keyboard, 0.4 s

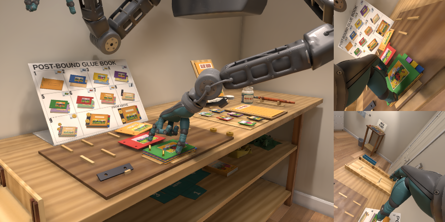R -331 -100 830, 0 100 0, -69 0 -73, 96, tips 15 -12 123, 21 106 124, 4 106 125, -13 107 122. L 7 292 746, -25 94 -24, 65 -2 -76, 64, tips 13 -4 124, 21 -42 64, 4 -124 122, -10 -41 66. Base. Camera 333, 0 24 97, 100 0 0

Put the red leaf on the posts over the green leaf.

L> a53 r6 w71 k10 q3 j7 x1
